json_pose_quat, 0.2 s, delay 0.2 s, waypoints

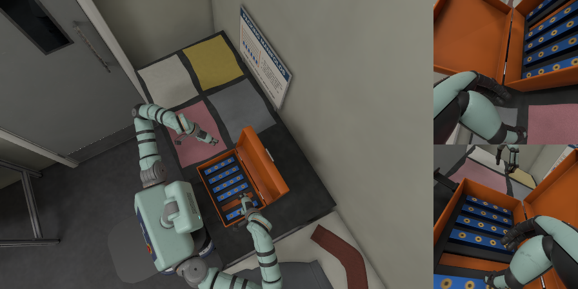R 436 -74 126, -25 12 -96, 42 91 1, 44, tips 12 11 104, 18 67 105, 3 67 105. L 437 258 137, 13 12 -98, -69 73 -1, 43, tips 12 -11 104, 18 -67 105, 4 -67 105. Base. Camera 359 -184 1319, 8 33 -94, 90 -44 -7
{"right": {"position": [0.436, -0.074, 0.126], "rotation": [0.135, -0.211, -0.967, -0.032], "gripper": 0.044, "thumb": [0.012, 0.011, 0.104], "index": [0.018, 0.067, 0.105], "middle": [0.003, 0.067, 0.105]}, "left": {"position": [0.437, 0.258, 0.137], "rotation": [0.083, -0.367, 0.926, 0.030], "gripper": 0.043, "thumb": [0.012, -0.011, 0.104], "index": [0.018, -0.067, 0.105], "middle": [0.004, -0.067, 0.105]}, "base": [0.000, 0.000, 0.000]}

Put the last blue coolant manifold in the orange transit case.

{"right": {"position": [0.443, -0.110, 0.123], "rotation": [0.149, -0.258, -0.954, -0.038]}, "left": {"position": [0.437, 0.258, 0.136], "rotation": [0.082, -0.363, 0.928, 0.030], "index": [0.018, -0.068, 0.105]}, "base": [0.000, 0.000, 0.001]}
